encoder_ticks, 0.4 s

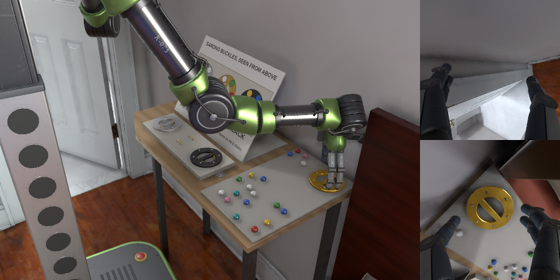R joints 17 23 64 40 -81 97, 615 -315 47, 0 0 -100, -48 -88 1, 107, tips 0 -62 146, 12 61 147, -12 61 147. L joints 57 28 89 9 -107 12, 452 761 259, 41 63 -66, -16 -66 -73, 126, tips 0 75 145, 12 -74 147, -12 -74 147. Torso joints 694. Base. Camera -102 -991 749, 38 75 -54, 89 -45 -1
2246,2312,2776,2498,1130,3150,107,0,-62,146,12,61,147,-12,61,147,2699,2363,3057,2152,833,2187,126,0,75,145,12,-74,147,-12,-74,147,694,0,0,2048

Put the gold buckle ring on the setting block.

2246,2322,2720,2503,1166,3120,107,0,-63,146,12,61,147,-12,61,147,2699,2363,3057,2152,833,2187,126,0,75,145,12,-74,147,-12,-74,147,694,0,0,2048
